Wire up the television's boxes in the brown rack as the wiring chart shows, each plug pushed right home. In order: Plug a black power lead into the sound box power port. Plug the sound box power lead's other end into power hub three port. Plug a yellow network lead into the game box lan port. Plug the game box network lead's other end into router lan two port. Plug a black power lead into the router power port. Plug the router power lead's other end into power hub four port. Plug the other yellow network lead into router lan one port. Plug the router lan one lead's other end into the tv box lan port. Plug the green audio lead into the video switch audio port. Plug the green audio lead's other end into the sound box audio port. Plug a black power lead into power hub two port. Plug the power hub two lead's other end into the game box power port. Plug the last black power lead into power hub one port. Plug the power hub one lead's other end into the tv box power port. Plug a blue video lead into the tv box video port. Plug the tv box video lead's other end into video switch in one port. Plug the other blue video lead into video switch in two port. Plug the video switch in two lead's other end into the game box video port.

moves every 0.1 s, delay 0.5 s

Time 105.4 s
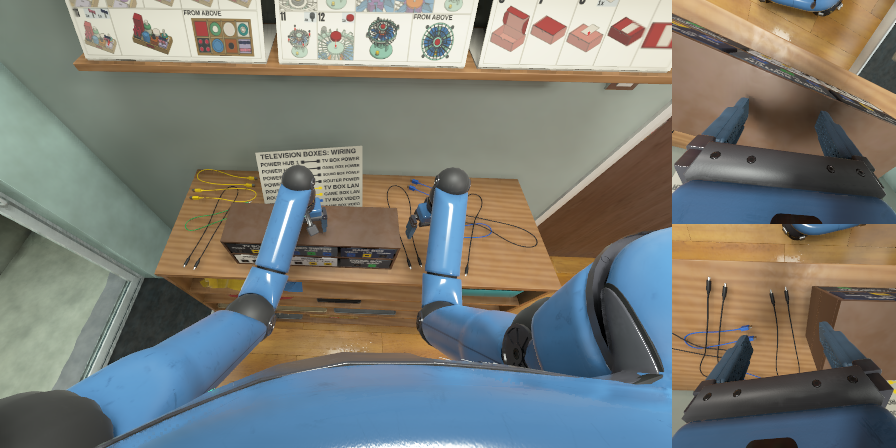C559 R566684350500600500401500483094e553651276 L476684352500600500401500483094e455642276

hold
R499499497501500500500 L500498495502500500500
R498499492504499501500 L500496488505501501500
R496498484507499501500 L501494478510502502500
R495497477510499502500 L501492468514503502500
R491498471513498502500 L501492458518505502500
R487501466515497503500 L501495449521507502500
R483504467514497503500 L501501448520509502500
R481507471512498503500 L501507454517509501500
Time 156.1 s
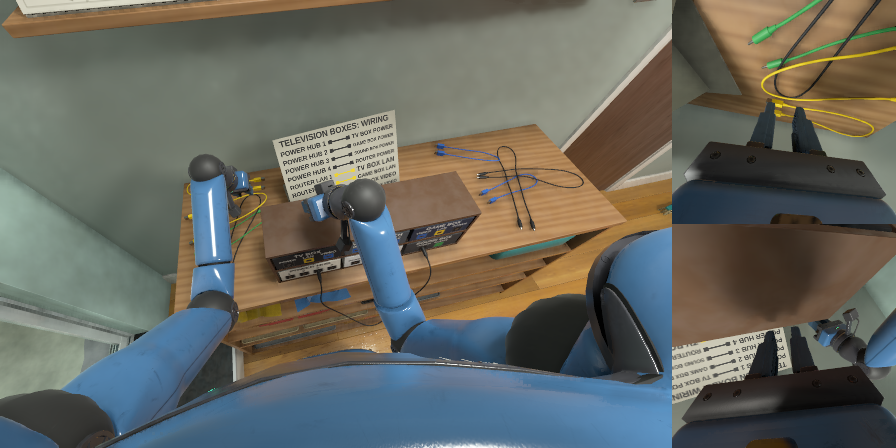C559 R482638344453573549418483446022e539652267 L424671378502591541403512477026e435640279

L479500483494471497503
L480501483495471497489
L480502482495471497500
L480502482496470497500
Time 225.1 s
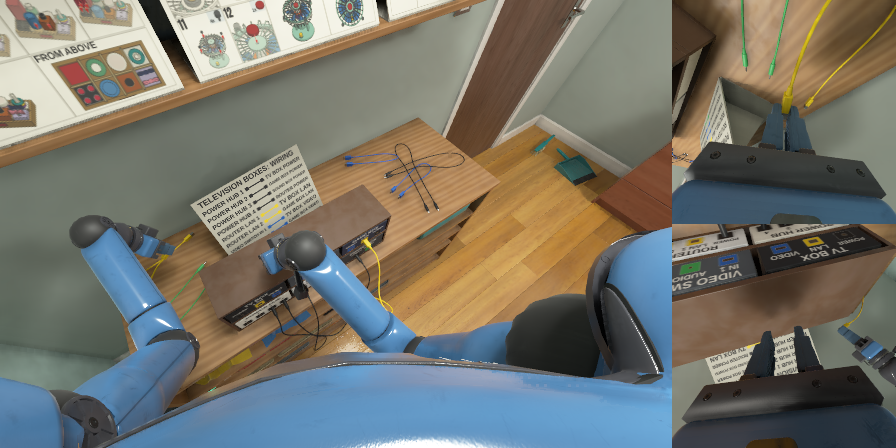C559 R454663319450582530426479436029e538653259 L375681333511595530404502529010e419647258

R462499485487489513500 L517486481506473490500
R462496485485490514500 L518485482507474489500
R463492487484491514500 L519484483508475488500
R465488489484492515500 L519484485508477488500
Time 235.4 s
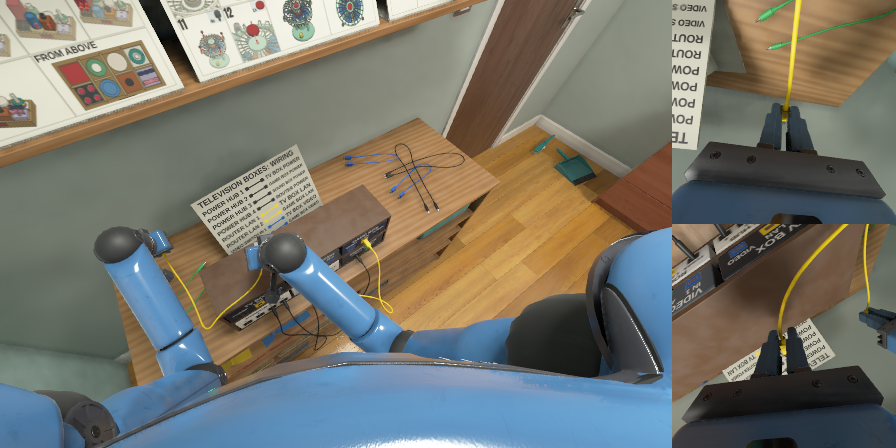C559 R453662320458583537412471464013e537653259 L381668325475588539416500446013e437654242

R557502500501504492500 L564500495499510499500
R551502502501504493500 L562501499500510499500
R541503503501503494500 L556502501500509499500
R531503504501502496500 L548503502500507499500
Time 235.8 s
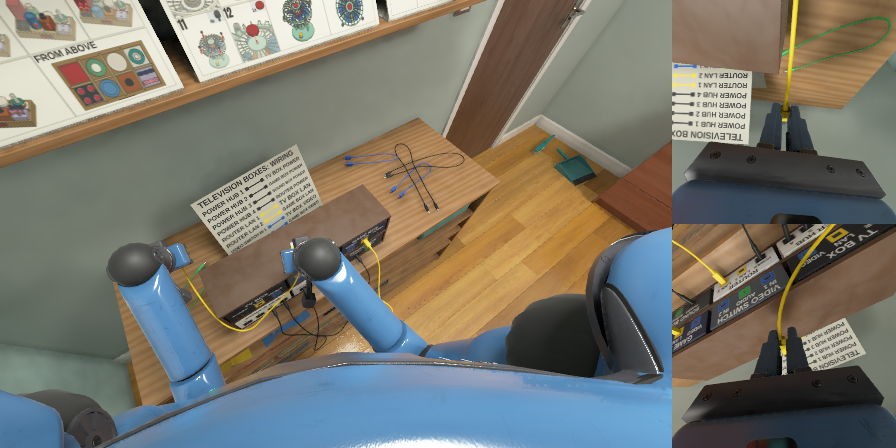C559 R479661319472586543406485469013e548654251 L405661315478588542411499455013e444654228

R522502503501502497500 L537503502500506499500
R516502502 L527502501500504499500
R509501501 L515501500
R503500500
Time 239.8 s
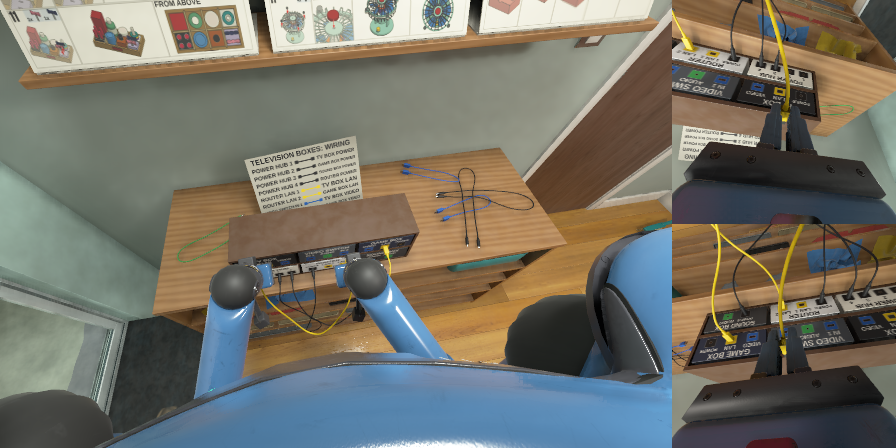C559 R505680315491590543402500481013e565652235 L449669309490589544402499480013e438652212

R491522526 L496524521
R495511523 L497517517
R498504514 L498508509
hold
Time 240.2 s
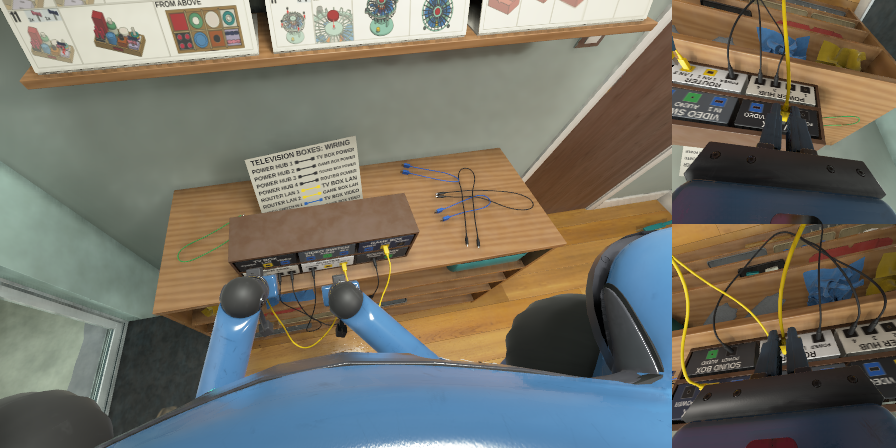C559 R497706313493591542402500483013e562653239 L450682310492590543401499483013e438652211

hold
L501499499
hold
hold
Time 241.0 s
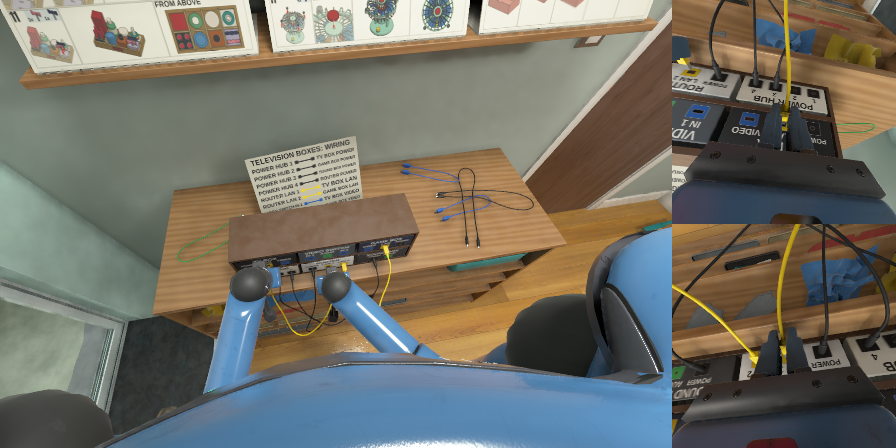C559 R494714324492591542402500482013e556654244 L449691318492590543401500483013e440653215

hold
hold
hold
R500500501
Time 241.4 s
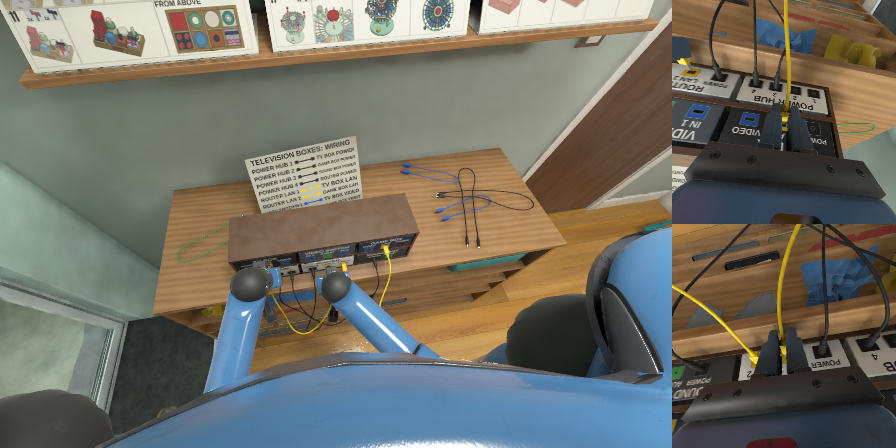C559 R494714324492591542402500482013e555654244 L449691318492590543401500483013e440653215

R500500503
R499500504500501499500
R499500505
R499500505
R499500506
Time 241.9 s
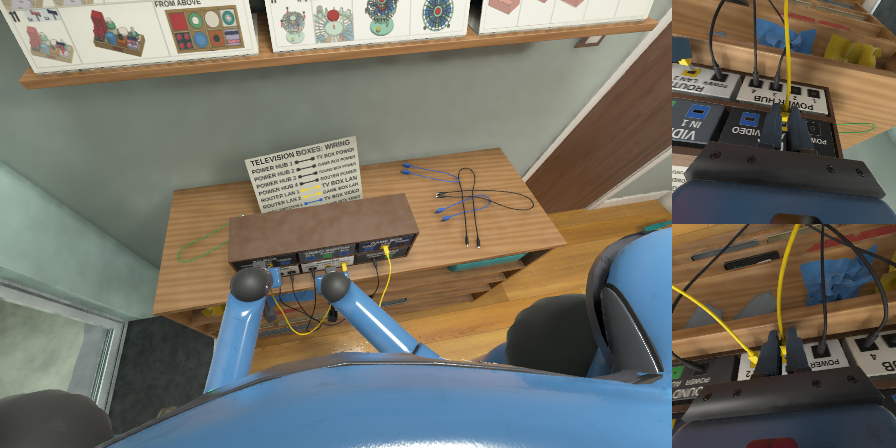C559 R493714324492591542402500482013e555654244 L449691318492590543401500483013e440653215

R499499506
R499499507
R499500507
R499500508
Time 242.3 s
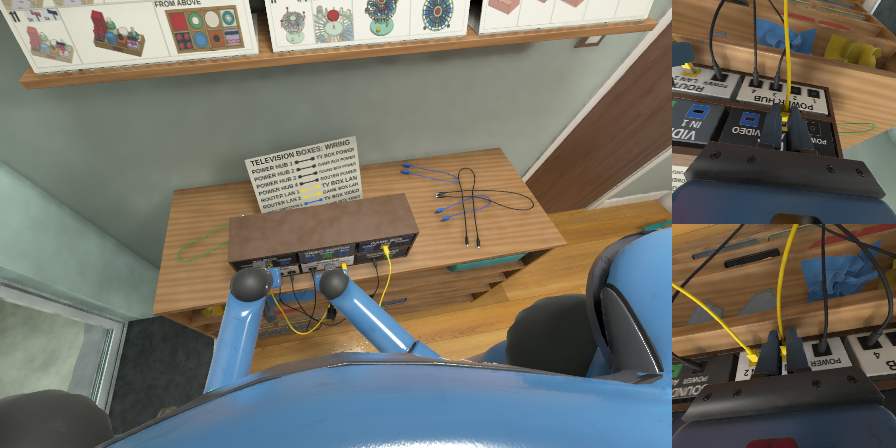C559 R493714326493591542401500483013e554654245 L449691318492590543401500483013e440653215

R499500509
R499500507
hold
hold
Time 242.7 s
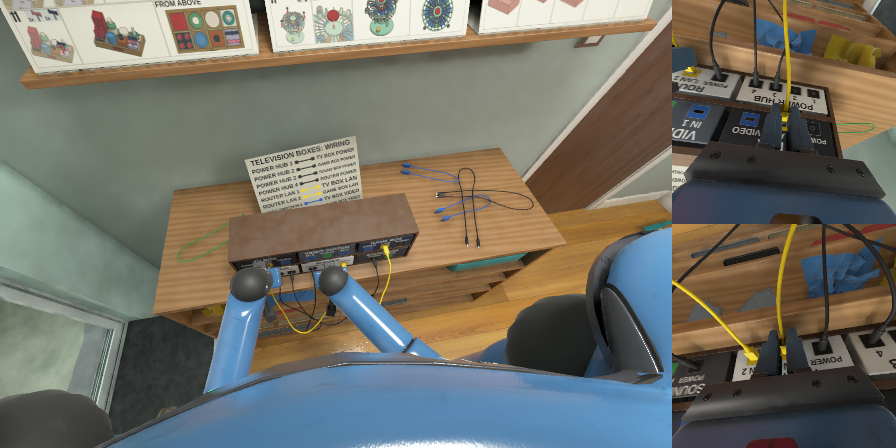C559 R493714328493591541401501483013e552654247 L449691318492590543401500483013e440653216

L499501502
L498501504500499500500
L498501506
L498501506
L499501506
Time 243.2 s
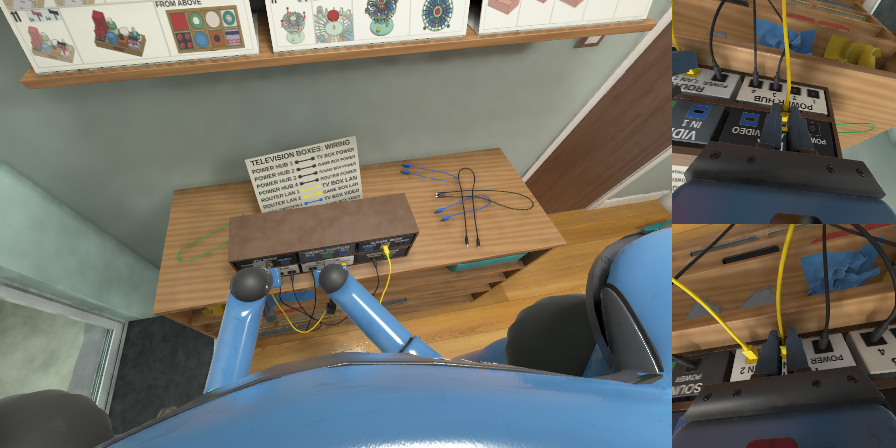C559 R493714329493591541401500483013e552654248 L449691318492590543401500483013e440653216

L499500507
L499500507
L499500508
L499501508
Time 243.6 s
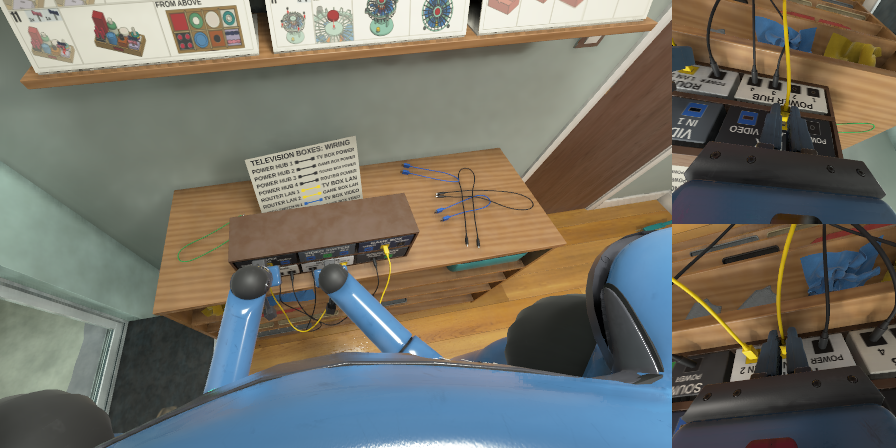C559 R493714329493591541401500483013e552654248 L448692320492590543402500482013e441653217

L499501509
L498501510
L498501509
hold
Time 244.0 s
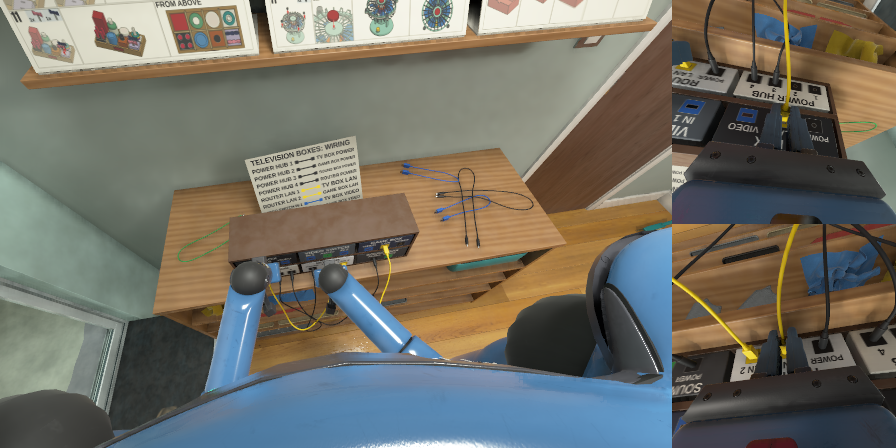C559 R493714329493591541401501483013e552654248 L448691322492590543402500482013e441654220

hold
R500499502501500500514 L499500503501500500514
R500499500501500500512 L500500500501500500513
R500499499
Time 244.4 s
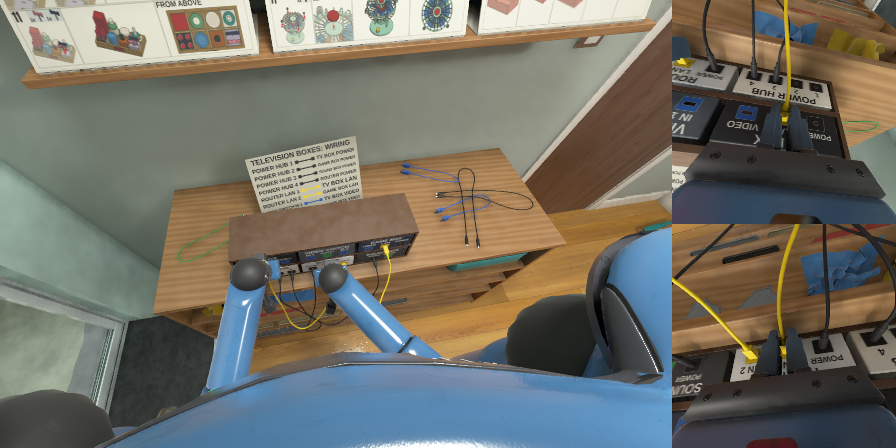C558 R493714329493591541401500483013e551654248 L447692324492590542402500482013e441654222

R500499499 L500500500
L500500499
R500498498 L501498497
R501490494 L501490493
R502479489500500500496 L502479489500500500495
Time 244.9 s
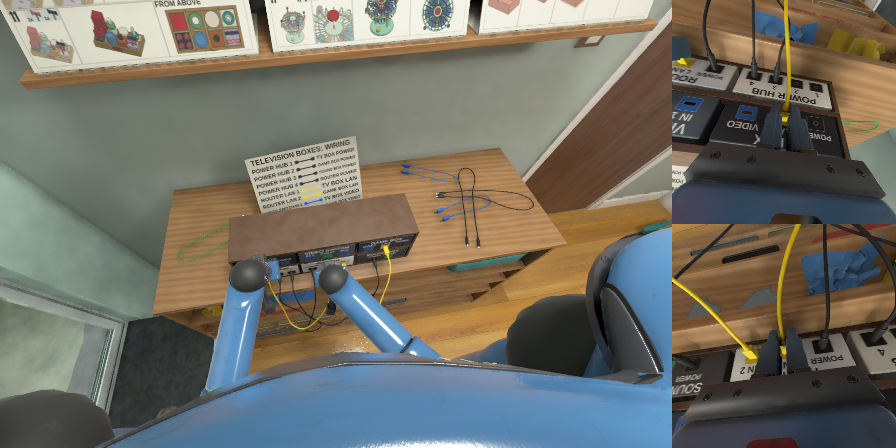C559 R493714328493591541401501483020e552654246 L447691322492590543402500482021e441654219

R503466485 L503467486499502500500
R505455484 L503458486498504500500
R507447487499499500500 L501453491498508500500
R507442491498498500500 L500456500497513502500
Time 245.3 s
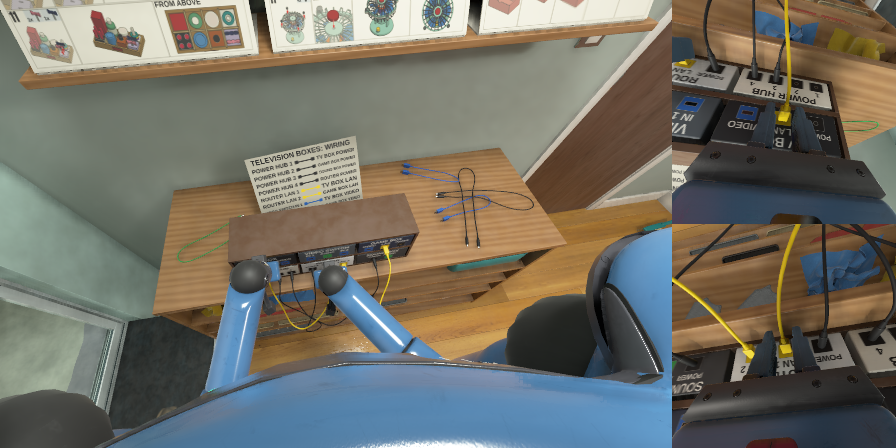C559 R493712327493591542401501483025e553654246 L448690321492590543402500482026e441653218

R507445497498495500500 L497471517495520507500
R506451504499493500500 L495488533495524510500
R505462508500492500500 L494499538495523511500
R504472508500492500500 L494503535495520510500
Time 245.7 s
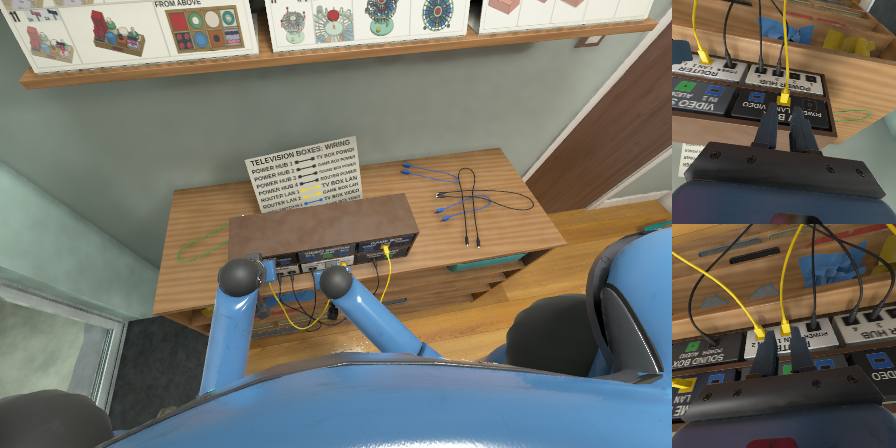C559 R495694321493591542402500482021e557654243 L449673316495590542401500489021e441654220

R503479506500493499500 L494503528497516508500
R503485503500495499500 L495501519498511505500
R502492501 L498500510499506503500
R500497500
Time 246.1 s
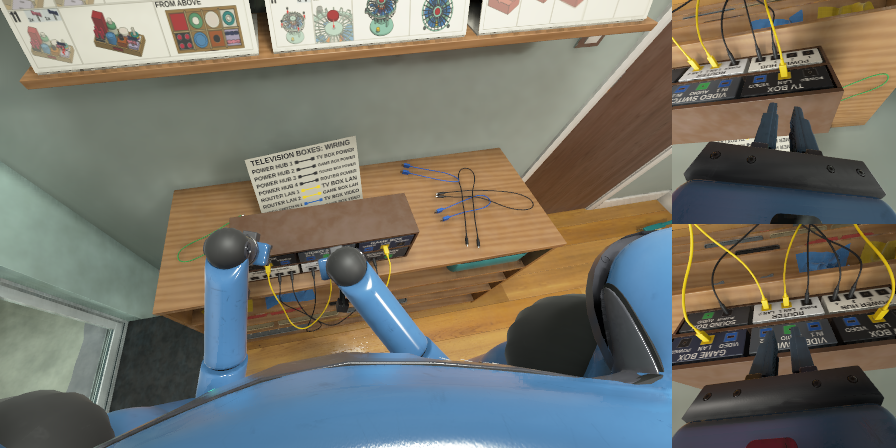C559 R498672321488591540404499473021e554654245 L447665327496593537403487521021e443654238

hold
R500500500
B501501500
B504507500
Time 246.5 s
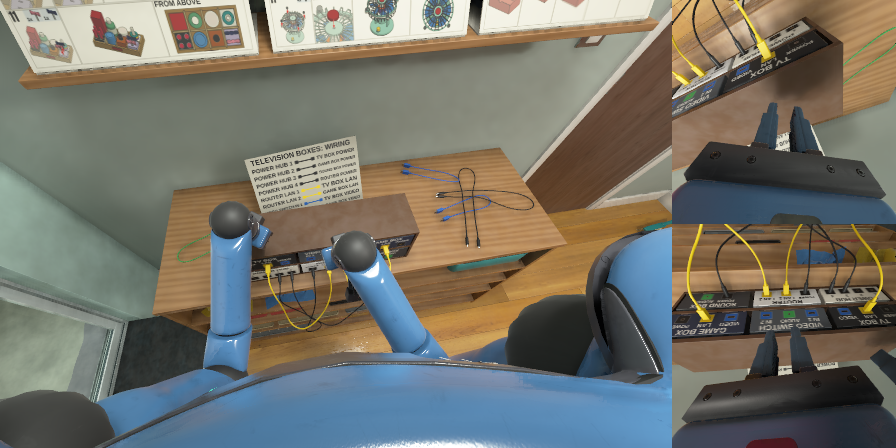C559 R499666323486591538406500466021e551654248 L445666336495594534410481539021e444653248

B510519501
B518531501
B524541500
B527548500
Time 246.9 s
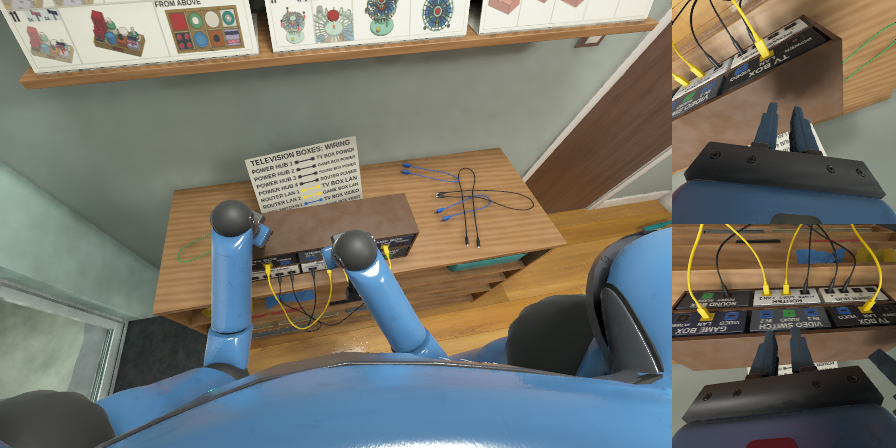C559 R499666323486591538406500466021e550654248 L445666336494594534410480539021e444653248

B528551501
L499500500 B527548501
B524542500
B519533500
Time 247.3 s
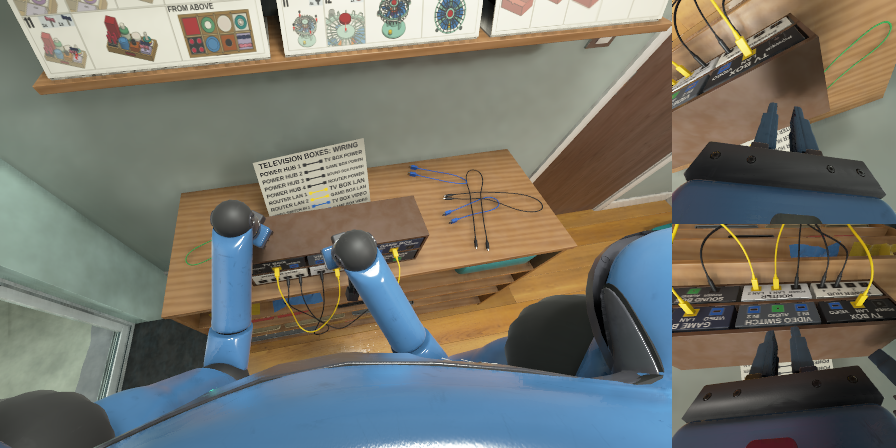C559 R498666323486591539406500466021e549654249 L444666337494594535410480539021e442653249

B512521500
B505509500
hold
hold
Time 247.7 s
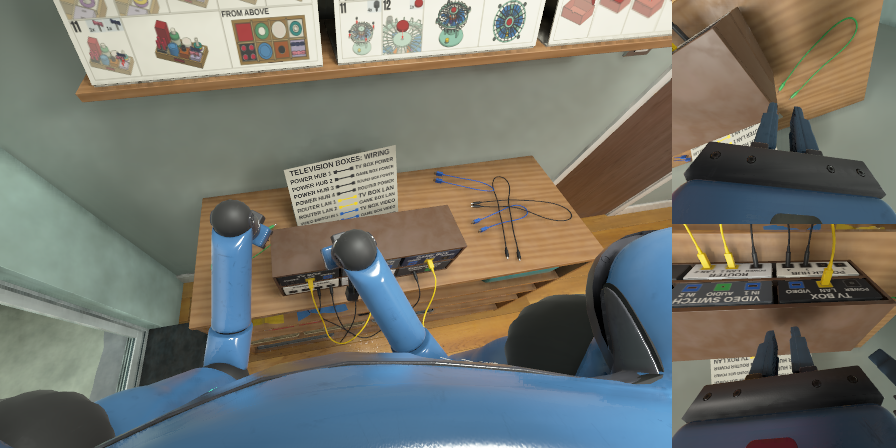C559 R499666323486591538406500466021e552654248 L446667336495594534410481539021e445653248

hold
hold
hold
L499506509499504498500
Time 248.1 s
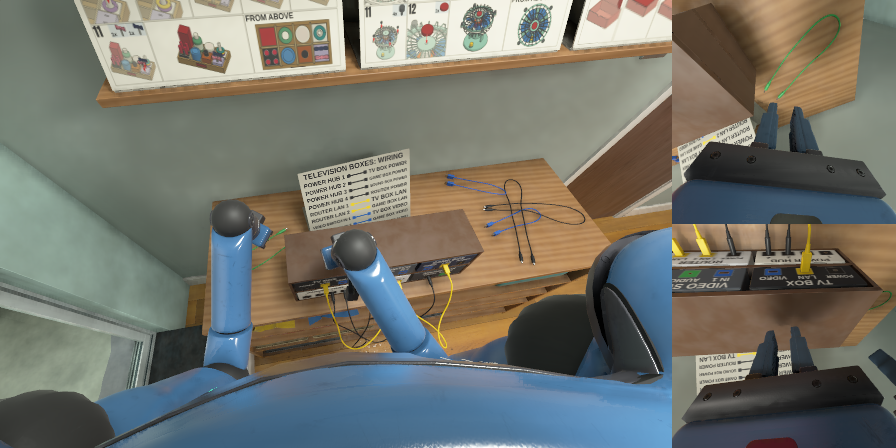C559 R499666323486591538406500466021e551654248 L445667336495594534410481539021e445653248

L503512517499508496500
L505517525498511494500
L505522531498514492500
L504530535499515490500
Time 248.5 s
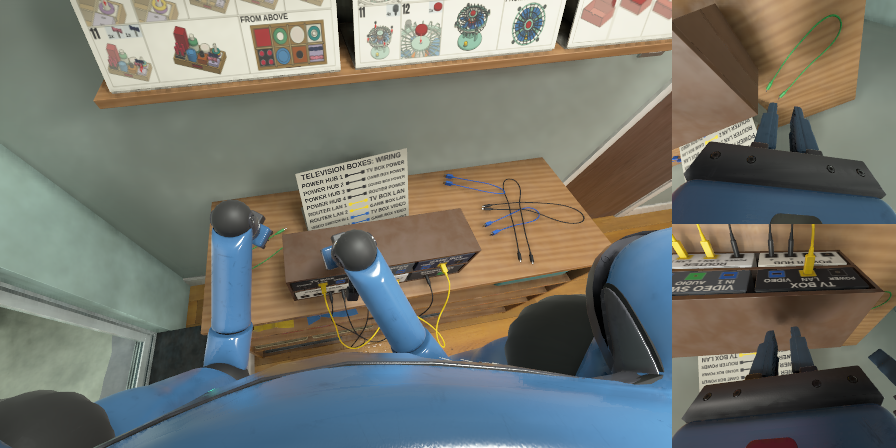C559 R499666323486591538406500466021e551654248 L445666336494594534410480539021e444653248

L505538534499514488500
L507543526499510487500
L508544517498506488500
L509541509498503491500
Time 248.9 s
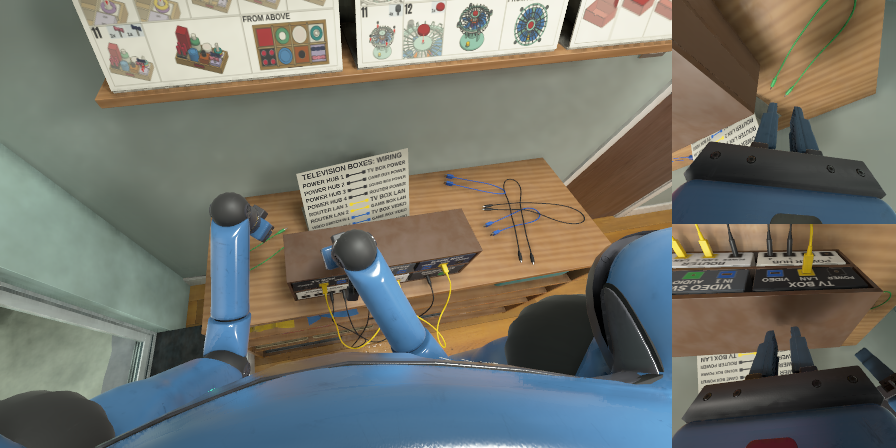C559 R499666323486591539406500466021e550654248 L446674347508595531416489554021e442651256

L509535503498501493500
L507528500498500495500
L504520499499499497500
L502511499500499498500
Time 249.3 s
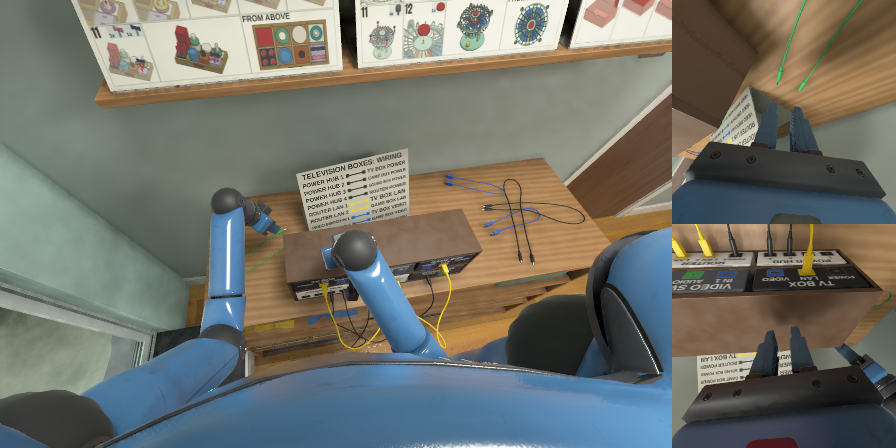C559 R499666323486591538406500466021e551654248 L450692358530592526425506566021e440648264

L500504499500500499500
L500500499
hold
hold
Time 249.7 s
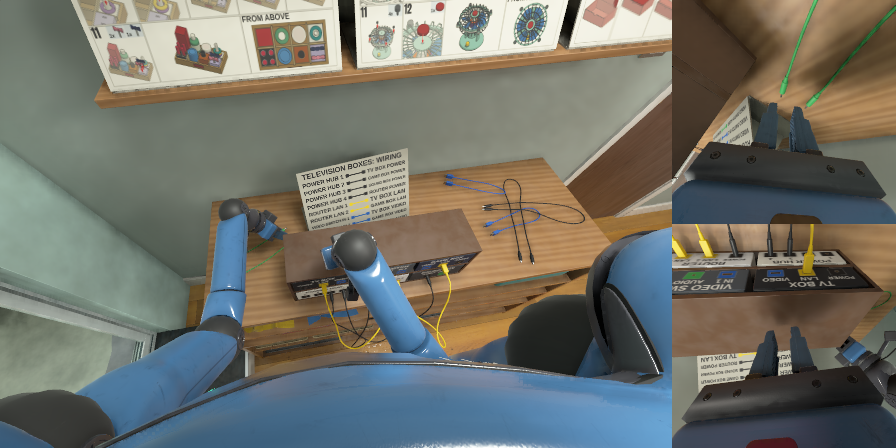C559 R499666323486591538406500466021e550654248 L452705360537590523426513566021e439647267

hold
hold
L501499500
hold
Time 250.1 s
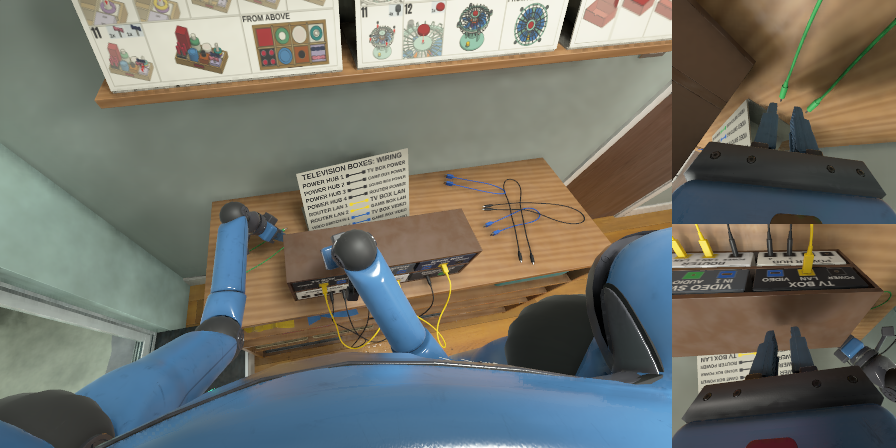C559 R499666323486591538406500466021e551654248 L452706359538590523427514566021e439647267

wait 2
L504511500500503500500
L507523501500506500500
L506524500
L503520499
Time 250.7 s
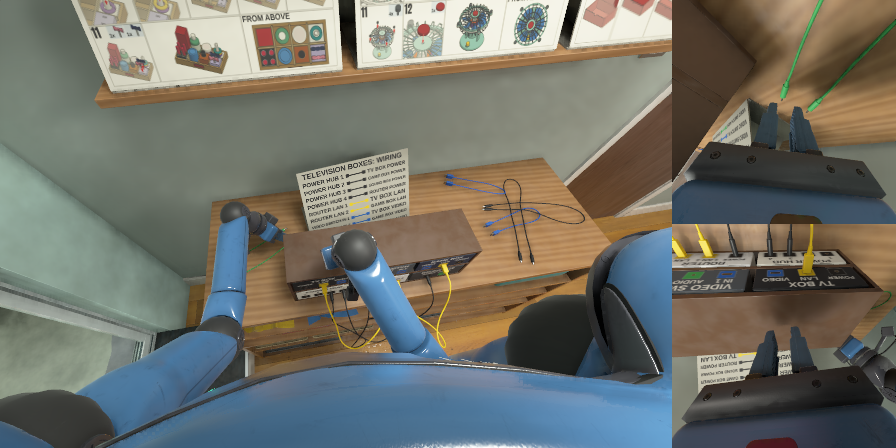C559 R499666323486591538406500466021e551654248 L453706359538590523427514566021e439647267

L501514498
L500508499
L500503499
hold
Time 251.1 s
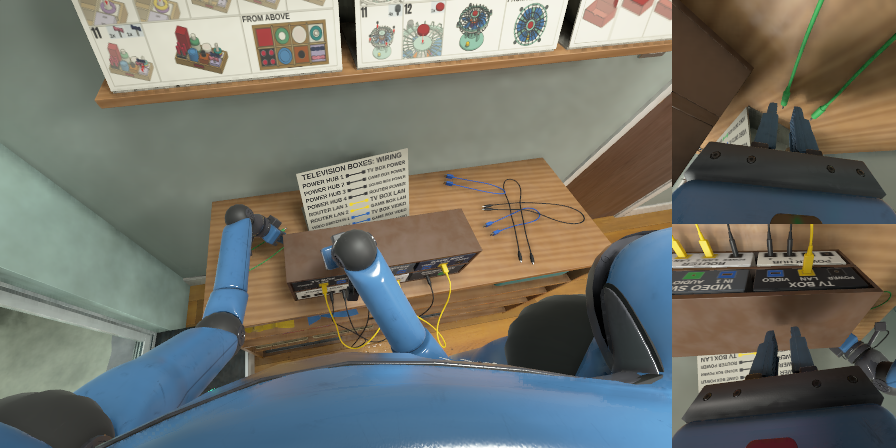C559 R499666323486591538406500466021e551654248 L455713360539590521430514570021e439646269

L500500500500500500479
hold
hold
hold
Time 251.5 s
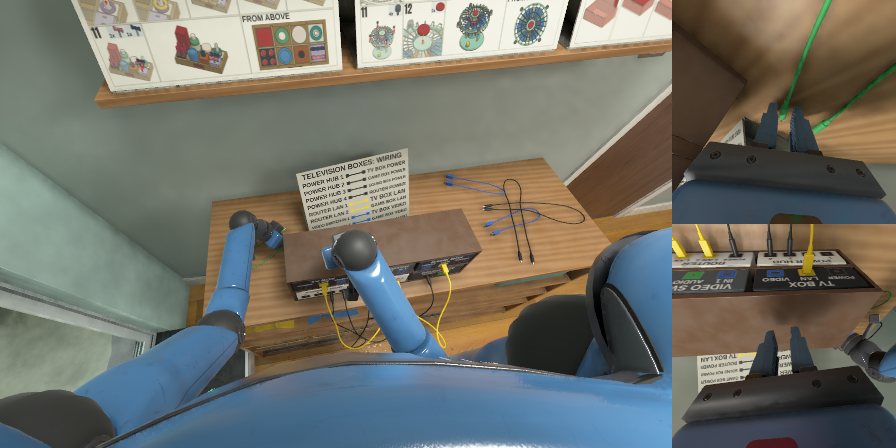C559 R499666323486591538406500466021e551654248 L455717359539590521430514570021e439646269

hold
hold
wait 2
L494490501501500501500
R500500500500501500500 L488480501
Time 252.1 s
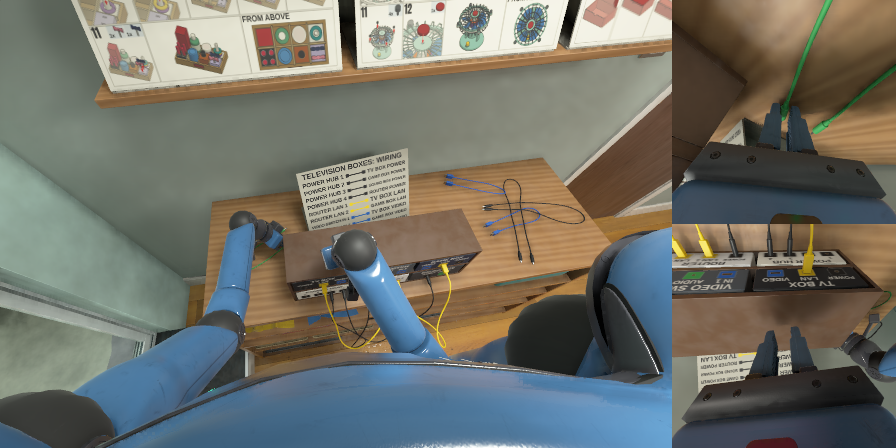C559 R499666323486591538406500466021e551654248 L455718359539590521430514570010e439646269

R503501502500508501500 L484473497501499502500
R505502505499517501500 L482470492501497503500
R507503507499524502500 L485472488501495504500
R508502509500528502500 L489478484500494504500
R508502509501529503500 L493481482500493503500
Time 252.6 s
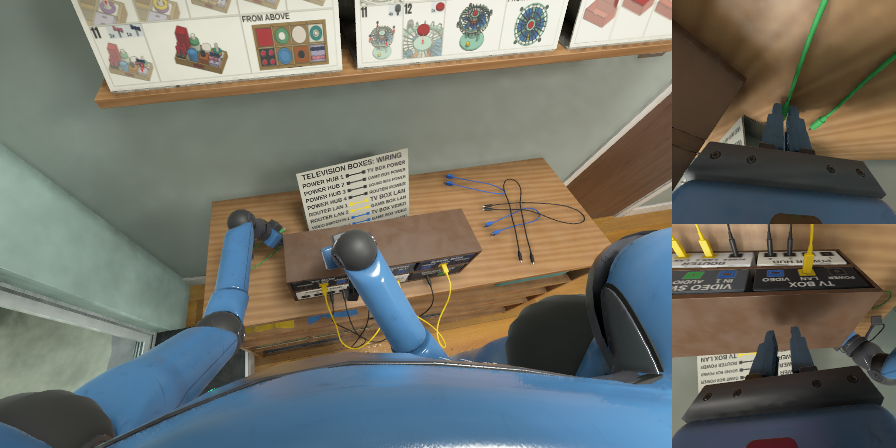C559 R499666323486591539406500466021e550654248 L453713359538590522430513570010e439647268

R508502509502529503500 L494483482500492503500
R509501508503529503500 L496484482500492503500
R508499507504529503500 L497484481500493503500
R508499507506529503500 L496485480501493503500
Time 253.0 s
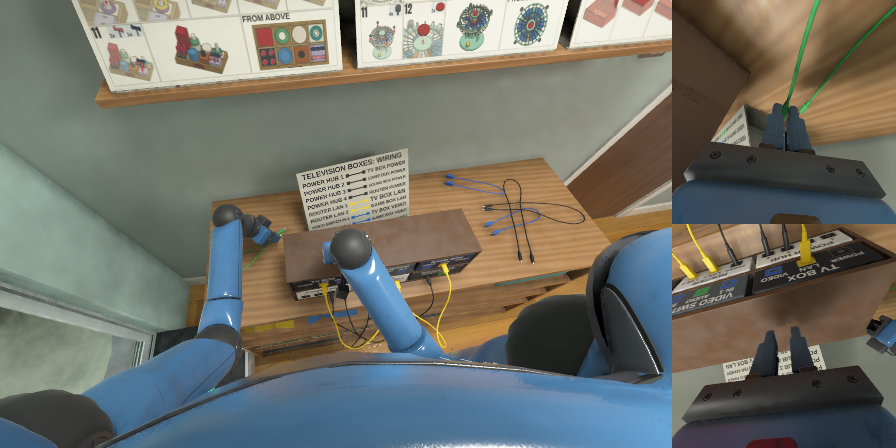C559 R502667326497591541400497499021e549654251 L446701355532591525425508566010e439650260

R507499507506528503500 L496485481501492502500
R506498505506524503500 L497487483500493501500
R505498504506520503500 L498489486500494501500
R504498503505516503500 L498491489501496502500
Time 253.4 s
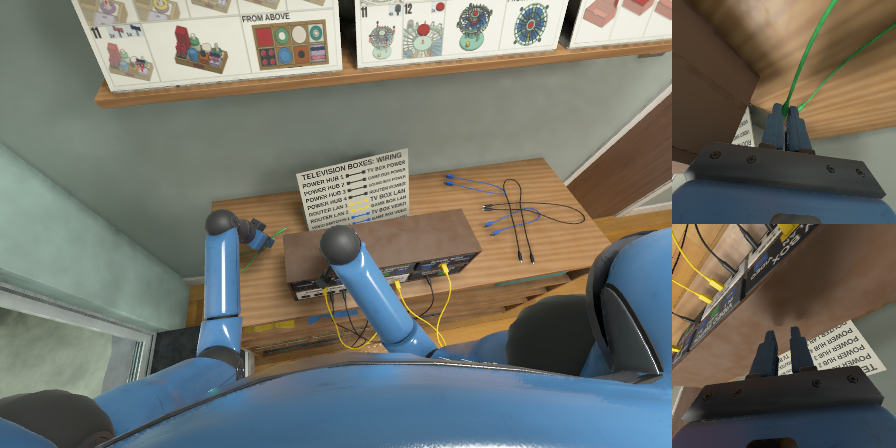C559 R505668329511590542410492542021e546654254 L444694346524593529417504556010e440652251

R503498502503511502500 L498493491501497501500
R502499501502506500500 L499495495500498500500
hold
R500500500500500500500
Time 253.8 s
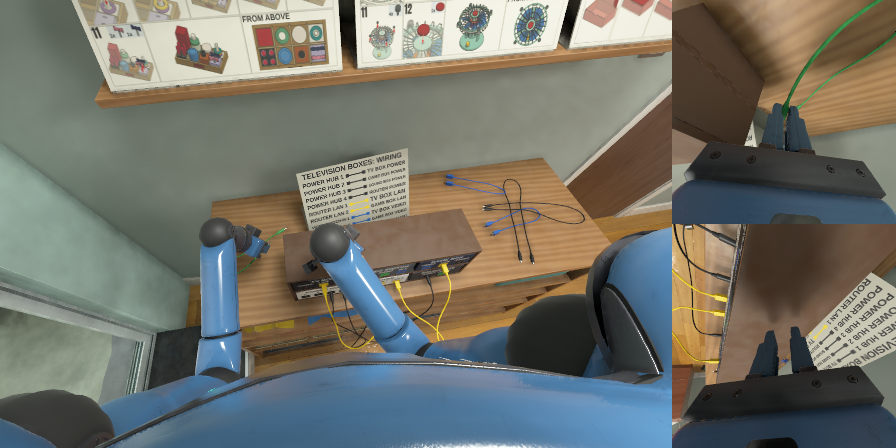C559 R508667332524587544432482571021e543654256 L442688339518593533412501547010e441654243

hold
hold
B499501508
B499503522
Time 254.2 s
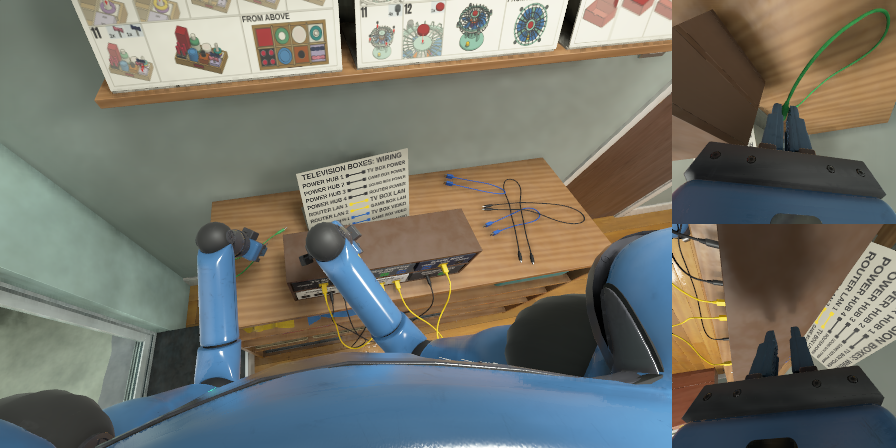C559 R509667333527585544440479578021e542654257 L442686336517593534410500544010e442654240

B499506536
B498508549
B498510560
B498511567
B497511570
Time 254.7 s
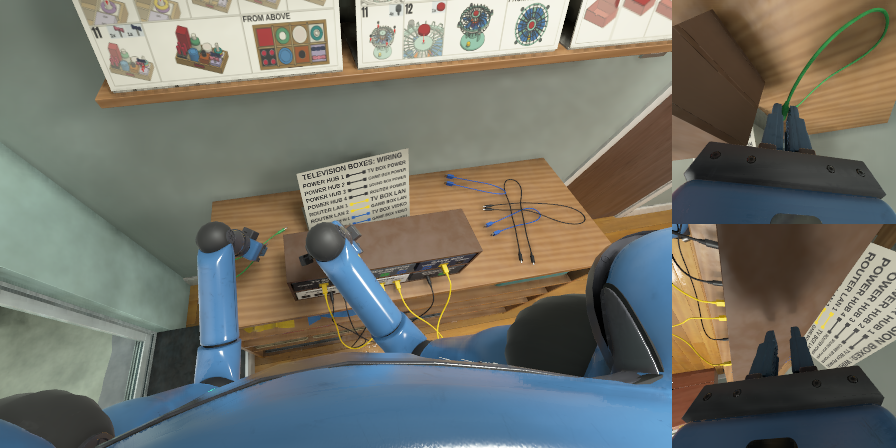C559 R509667333527586544440479577021e541654257 L442686336516593534410500544010e441654239

B497511570
B497510567
B497509560
B498508550
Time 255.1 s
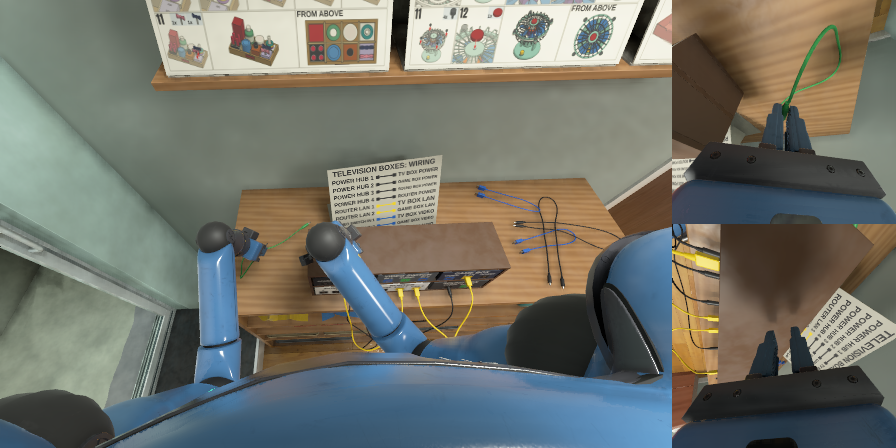C559 R509667333527586544440479577021e541654257 L442686336517593534410500544010e441654239

B499506537
B500503523
hold
hold
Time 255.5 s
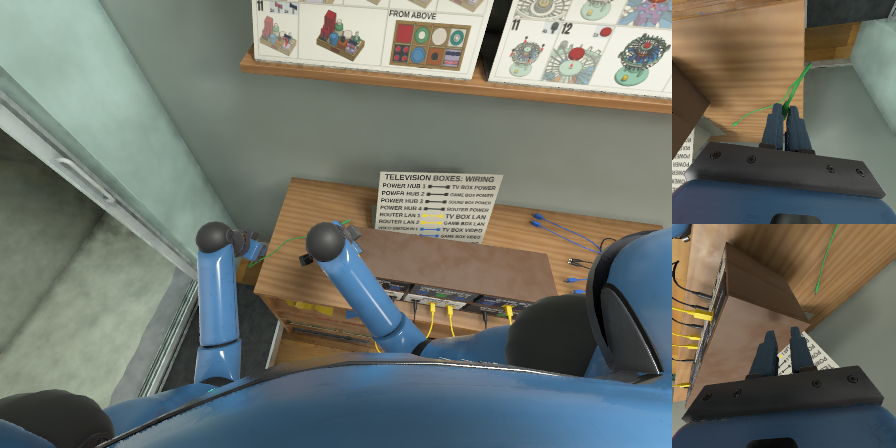C559 R509667333527586544440479577021e542654257 L442686336517593534410500544010e441654239

hold
hold
hold
hold
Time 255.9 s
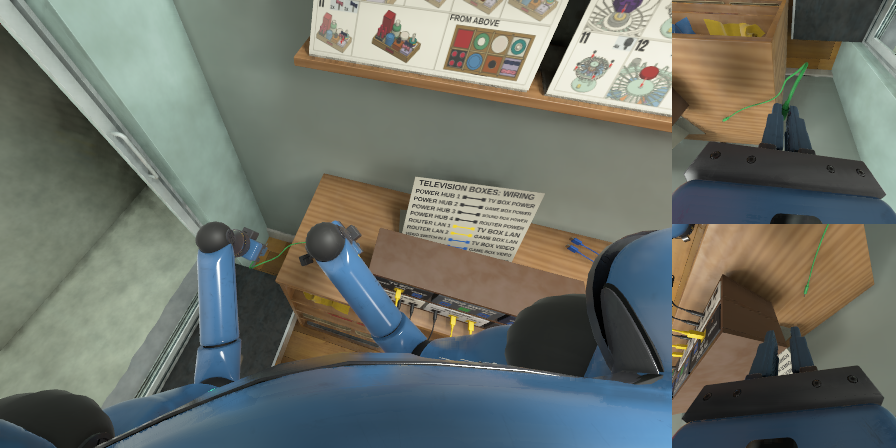C559 R509666333527585544440479577021e543654257 L442686337517593534410500544010e443654241

hold
hold
hold
hold
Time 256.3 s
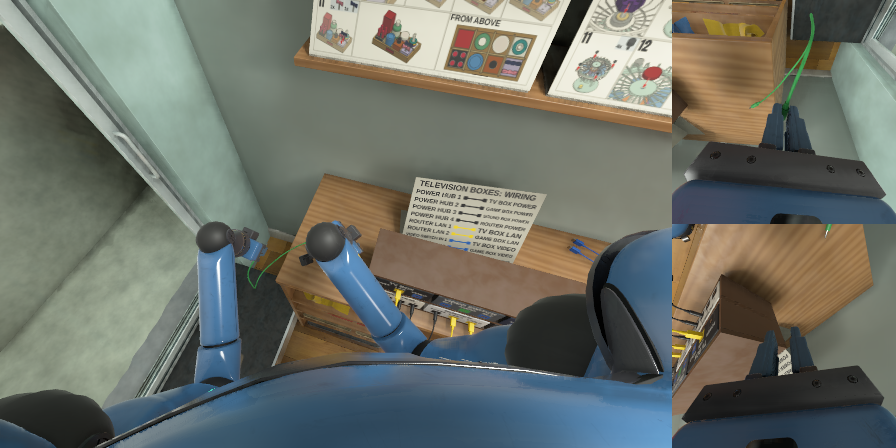C559 R509667333527586544440479577021e542654256 L442686336516593534410500544010e441654240

hold
hold
hold
hold
